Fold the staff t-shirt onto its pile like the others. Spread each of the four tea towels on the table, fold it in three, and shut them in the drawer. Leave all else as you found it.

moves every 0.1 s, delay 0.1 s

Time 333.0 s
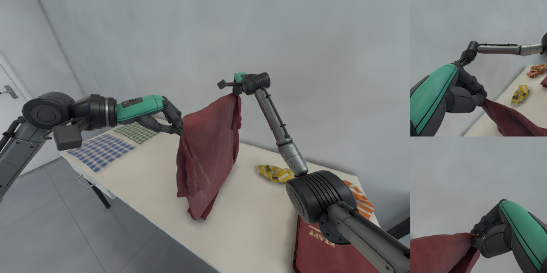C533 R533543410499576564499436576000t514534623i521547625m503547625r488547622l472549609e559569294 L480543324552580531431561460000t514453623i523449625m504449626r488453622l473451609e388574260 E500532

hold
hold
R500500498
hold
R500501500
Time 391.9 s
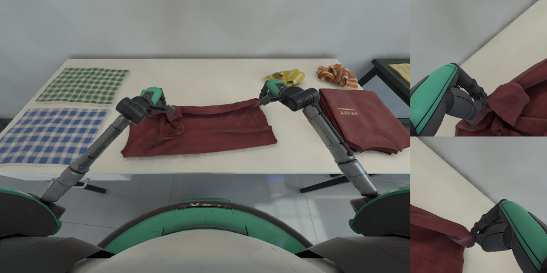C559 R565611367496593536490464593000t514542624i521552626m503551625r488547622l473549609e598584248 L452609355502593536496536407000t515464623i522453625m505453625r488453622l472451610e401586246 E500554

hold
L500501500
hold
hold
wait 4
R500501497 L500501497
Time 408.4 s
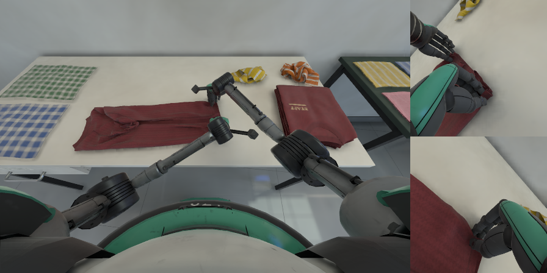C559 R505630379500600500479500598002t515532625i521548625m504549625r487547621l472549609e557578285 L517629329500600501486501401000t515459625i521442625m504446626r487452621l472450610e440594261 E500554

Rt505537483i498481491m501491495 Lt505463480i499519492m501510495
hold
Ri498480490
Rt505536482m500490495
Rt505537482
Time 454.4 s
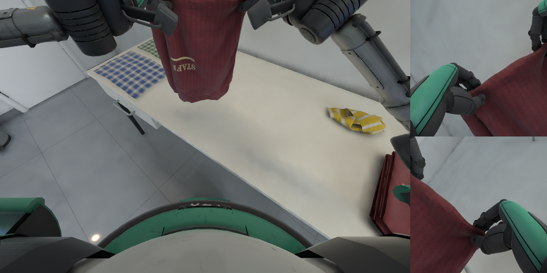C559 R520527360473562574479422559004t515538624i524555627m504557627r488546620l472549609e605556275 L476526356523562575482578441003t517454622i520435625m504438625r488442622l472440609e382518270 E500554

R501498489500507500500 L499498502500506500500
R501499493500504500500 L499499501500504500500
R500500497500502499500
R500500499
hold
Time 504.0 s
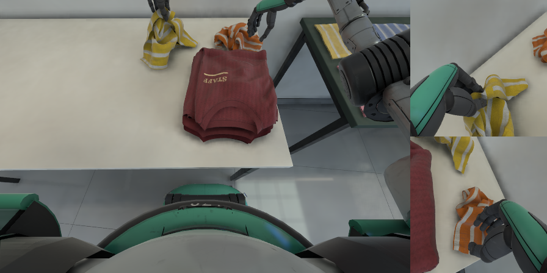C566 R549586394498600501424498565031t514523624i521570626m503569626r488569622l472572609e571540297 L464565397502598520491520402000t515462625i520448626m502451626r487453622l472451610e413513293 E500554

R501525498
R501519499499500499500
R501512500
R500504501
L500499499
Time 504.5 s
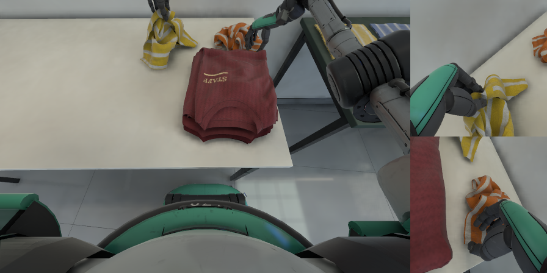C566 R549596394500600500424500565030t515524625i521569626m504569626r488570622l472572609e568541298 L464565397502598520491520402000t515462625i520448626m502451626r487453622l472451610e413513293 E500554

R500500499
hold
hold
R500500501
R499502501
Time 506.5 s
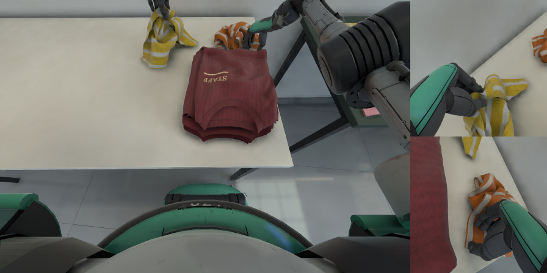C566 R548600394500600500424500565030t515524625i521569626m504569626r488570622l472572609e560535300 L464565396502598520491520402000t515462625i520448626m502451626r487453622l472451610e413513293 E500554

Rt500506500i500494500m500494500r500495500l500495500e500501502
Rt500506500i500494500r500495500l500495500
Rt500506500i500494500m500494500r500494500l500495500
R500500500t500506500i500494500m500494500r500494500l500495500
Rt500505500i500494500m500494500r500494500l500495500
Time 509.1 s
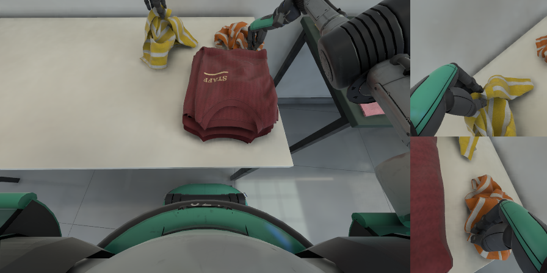C566 R548598395499600501425499566000t514538625i521551626m503551626r487547621l472549609e558532301 L462563395502597525491525403000t515462625i520447626m502451626r487453622l472452610e409512291 E500554

hold
hold
hold
R500498500
R500490502
R500482503e512505498
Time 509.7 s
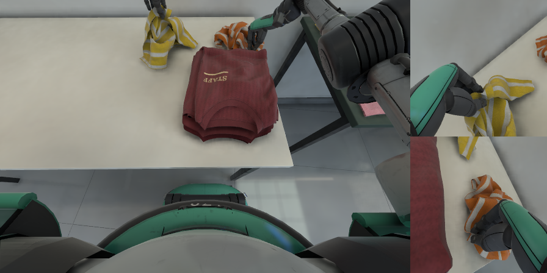C566 R548597395499600501424499566000t514538625i521551626m503551626r487547621l472549609e559532300 L462563395502597524491524403000t515462625i520447626m502451626r487453622l472451610e409512291 E500554

R500476503e516505498
R500476502e510499499
R500475502e505494501
R500474502e500489501
R500474501e498486501
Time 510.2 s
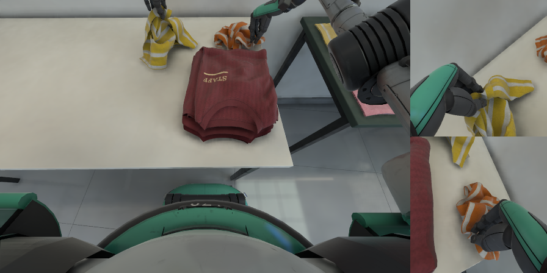C566 R548586397499600501424499566000t514538625i521551626m503551626r487547621l472549609e563531300 L462563395502597524491524403000t515462625i520447626m502451626r487453622l472452610e409512291 E500554

R500475500
R500475500
R500475500
R499476499e504493501
R499476498e506496501
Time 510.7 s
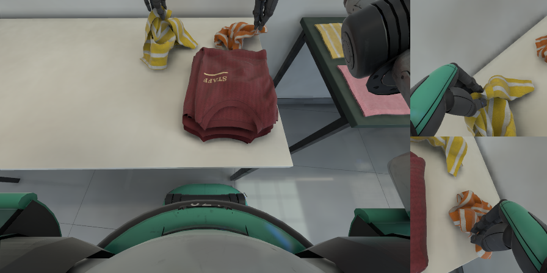C566 R548573397499600501425499566000t514538625i521551626m503551626r487547621l472549609e563525300 L462563395502597524491524403000t515462625i520447626m502451626r487453622l472451610e409512291 E500554

R500476494e520510498
R500476490e528517496
R499480487e526518494
R496482487
R496488491
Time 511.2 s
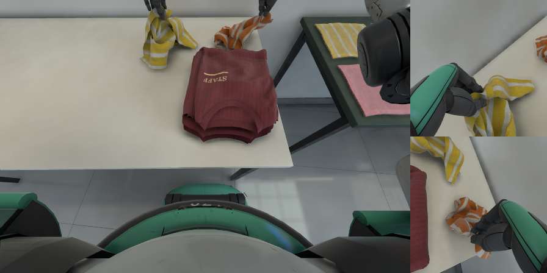C566 R547562394499600501425499566000t514538625i521551626m503551626r487547621l472549609e572530299 L462563395502597524491524403000t515462625i520447626m502451626r487453622l472452610e409512291 E500554

hold
hold
hold
R500497500501501501500 L499498499501500500500
R499493499503502502500 L497496498502500500500
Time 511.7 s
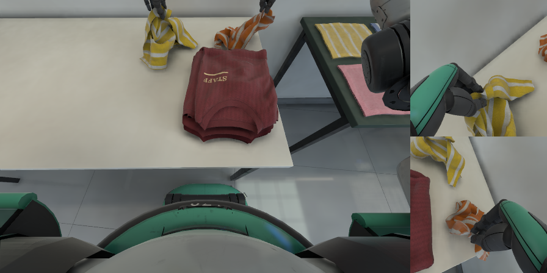C566 R547560392499600501425499566000t514538625i521551626m503551626r487547621l472549609e575532298 L462563395502597524491524403000t515462625i520447626m502451626r487453622l472451610e409512290 E500554

R499488500506504503500 L493493496503500499500
R498484500508506504500 L491491494504500499500
R497480500511508506500 L488489493506500499500
R496477499512510507500 L487487493507500500500
R496476500513510508500 L486486492507500500500
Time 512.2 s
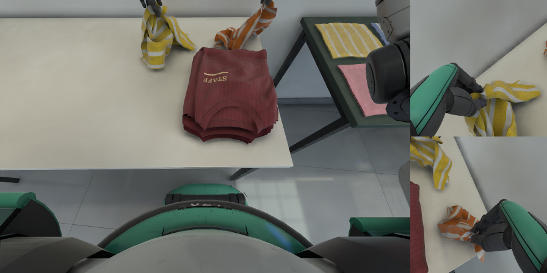C566 R545552393493599515432484572000t514538625i521551626m503551626r487547621l472549609e583539293 L457559393503595532492532406000t515462625i520447626m502451626r487453622l472452610e402512286 E500554

R496476500513510508500 L487486492507500499500
R496477500513510507500 L487488492507500499500
R496477500513510507500 L486487493507500499500
R496476500513510508500 L486487493507500499500
R496476500513510508500e510508492 L486487492507500499500
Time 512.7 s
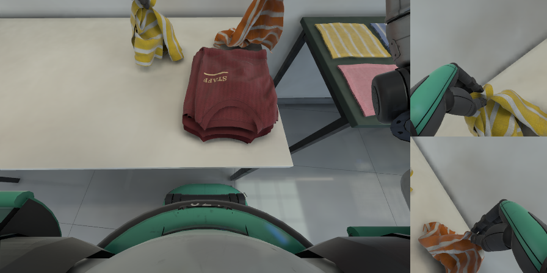C566 R543541394486592537448462576000t514538625i521551626m503551626r487547621l472549609e589544289 L451553390504591542492542410000t515461625i520447626m502451626r487453622l472451610e395512280 E500554

R496476501513510507500 L487488492507500500500e486499485
R496477501514510507500 L486487492507500500500
R495476501514509507500 L486486493507500499500
R495478500513509507500 L486488492507499499500
R495477501513510508500 L486488493507499499500
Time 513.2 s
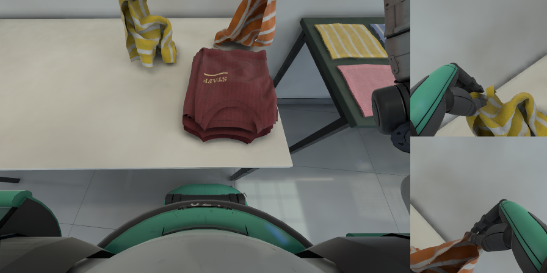C566 R541527396483577562469436571000t514538625i521551626m503551626r487547621l472549609e591550286 L443546387505584554493555416000t515461624i520446626m502451626r487453622l472451610e386514272 E500554

R495478501513510508500 L487488493507500499500
R496479501512509507500 L488488494506500499500
R496481500511508505500 L489490494505500500500
R498487500508506504500 L492493495504500500500
R498492500505504503500 L495496497
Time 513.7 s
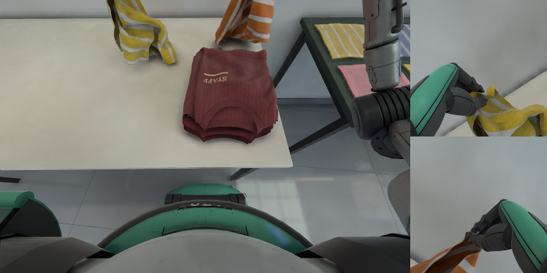C566 R539516397486561578488420559000t514538625i521551626m503551626r487547621l472549609e586556286 L437540384505577563494563423000t515460624i520446626m502451626r487453622l472451610e381516265 E500554

R500496501 L499498499501500500500
hold
hold
hold
R500499499 L500499500
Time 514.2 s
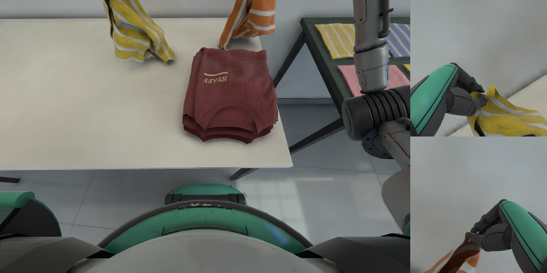C566 R539515397486558580491419557000t514538625i521551626m503551626r487547621l472549609e585556286 L437540383506576564494564424000t515460624i520446626m502451626r487453622l472452610e381517265 E500554

R500495499 L500495499
R500489498501500500500e495494499 L500489499501500500500e499502498
R500482498e492487497 L500482498e500500498
R499476497e491479495 L499476498e502494497
R500473497e492475495 L499474498e503489498
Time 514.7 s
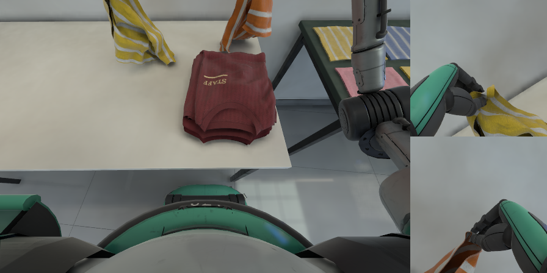C565 R539514398486557581491418557000t514538625i521551626m503551626r487547621l472549609e583556287 L437539385506576565494565424000t515460624i520446626m502451626r487453622l472452610e381520266 E500554

R500470499e492473496 L500471499e504488498
R500473500e492473497 L501473500e504487498
R500477501e494475496 L500476500e504485498
R500480500e495477495 L500480500e503484498
R500479500e495477495 L500480500e504485498
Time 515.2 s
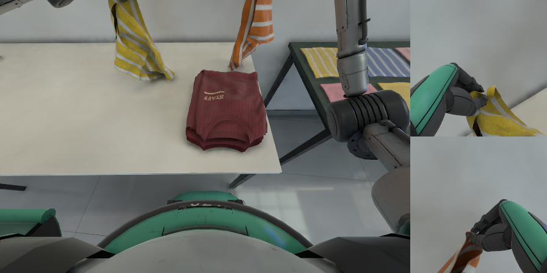C562 R539514404486558581491418557000t514538625i521551626m503551626r487547621l472549609e579556291 L436539390506576565494565424000t515460624i520446626m502451626r487453622l472451610e383527271 E500554

R501478500e495476495 L500478500e504485498
R501478500e496475495 L500477500e504484498
R500478500e496476496 L500478500e504484498
R499479500e496477496 L500480500e504485498
R500480500e496477496 L500480500e504485498
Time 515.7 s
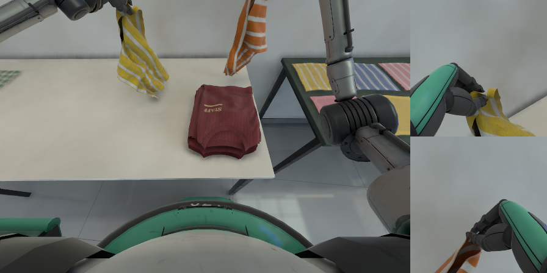C559 R539515409486558581491418557000t514538625i521551626m503551626r487547621l472549609e577556294 L436540395505576565494565424000t515460624i520446626m502451626r487453622l472451610e385531275 E500554

R500479500e496477496 L500479500e504485498
R500479500e496477496 L500479500e504485499
R500480500e496477497 L500479500e504486499
R500479500e496477497 L501479500e504486499
R500480500e496478497 L500481500e504487499
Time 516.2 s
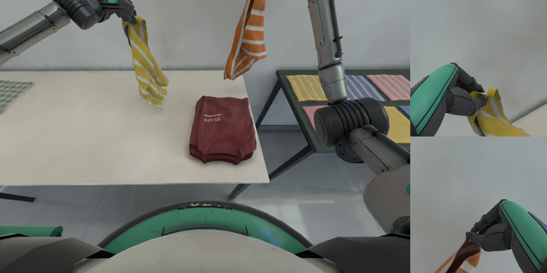C557 R539517412486558581491418557000t514538625i521551626m503551626r487547621l472549609e575558296 L436542398505576565494565424000t515460624i520446626m502451626r487453622l472451610e387536277 E500554

R501481501e496478497 L499481500e504488499
R501481501e496478497 L500481500e505489499
R500484500e496480496 L501484500e506490499
R500490500e496486497 L500490500e506496499
Re496494498 L500496500499500500500e505504500
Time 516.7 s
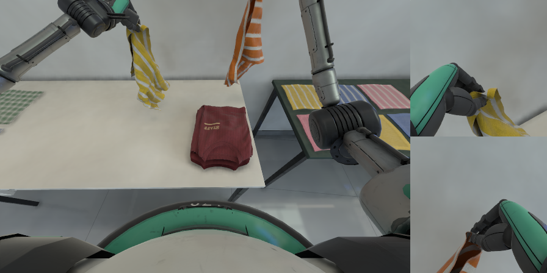C556 R539520415486558581491418557000t514538625i521551626m503551626r487547621l472549609e573559297 L436545401506576565494565424000t515460624i520446626m502451626r487453622l472451610e389542280 E500554

Le503507501
L500499501500500500500
hold
hold
hold
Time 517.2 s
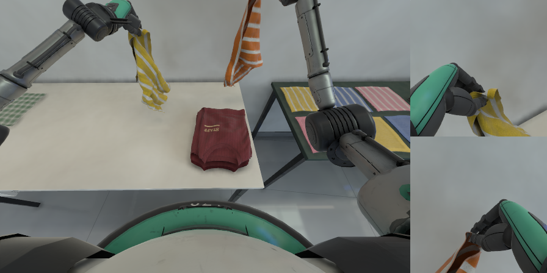C555 R539522416486558580491418557000t514538625i521551626m503551626r487547621l472549609e572560296 L436546402506576564494564424000t515460624i520446626m502451626r487453622l472451610e391546280 E500554

B500502500
L500499499 B499506500
B497512500
B496518500
B495524501
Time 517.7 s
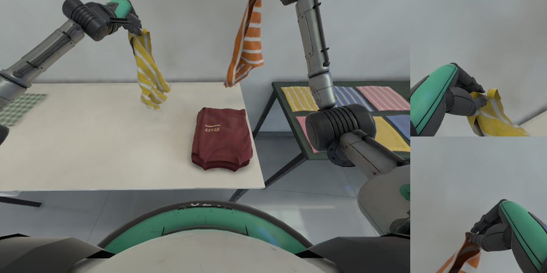C555 R539522416486558580491418557000t514538625i521551626m503551626r487547621l472549609e570560296 L436546402505576564494564424000t515460624i520446626m502451626r487453622l472451610e388546280 E500554

B494529501
B493534501
B492539501
B491543501
B490547501
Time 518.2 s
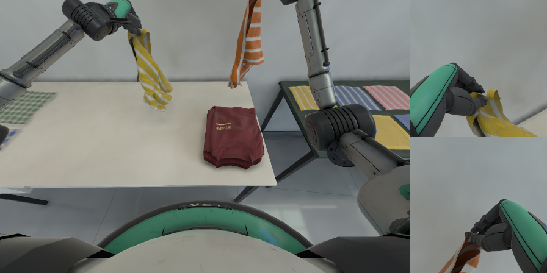C555 R539522416486558580491418557000t514538625i521551626m503551626r487547621l472549609e569560296 L436546402505576564494564424000t515460624i520446626m502451626r487453622l472451610e388546280 E500554

B490550501
B489553501
B488555501
B488556501
B488557502
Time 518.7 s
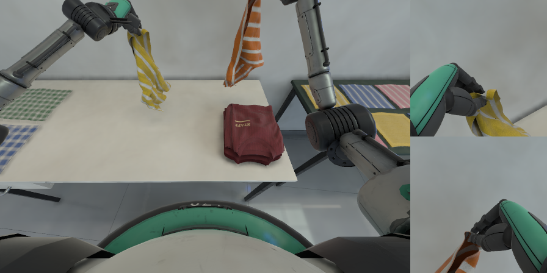C555 R539521416486558581491418557000t514538625i521551626m503551626r487547621l472549609e572560297 L436546402505576564494564424000t515460624i520446626m502451626r487453622l472451610e390546280 E500554

B488557502
B488557501
B489556501
B489554501
B489551502
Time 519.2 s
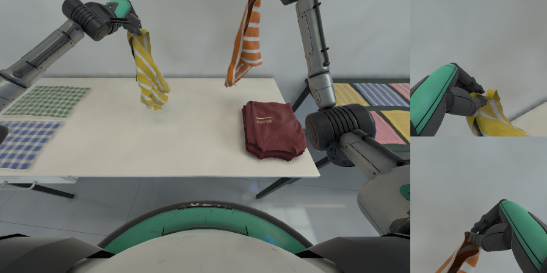C555 R539521416486558581491418557000t514538625i521551626m503551626r487547621l472549609e570560296 L436546402506576564494565424000t515460624i520446626m502451626r487453622l472451610e388546280 E500554

B490549501
B491545501
B492541501
B492537501
B493533501
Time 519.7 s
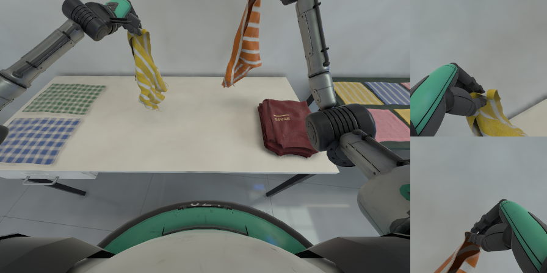C555 R539521416486558581491418557000t514538625i521551626m503551626r487547621l472549609e571560296 L436546402506576564494565424000t515460624i520446626m502451626r487453622l472451610e389546280 E500554

B494527500
B496521501
B497515500
B498509500
hold
